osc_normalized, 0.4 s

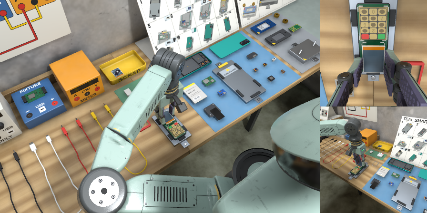R 590 2 850, 5 0 -100, 0 100 0, 33. Base. Camera 146 309 1648, 49 -31 -81, -56 -83 -2

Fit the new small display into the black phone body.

[-0.002, -0.004, -0.019, 0.000, 0.000, 0.000, 0.53, 0.000, 0.000, 0.000]
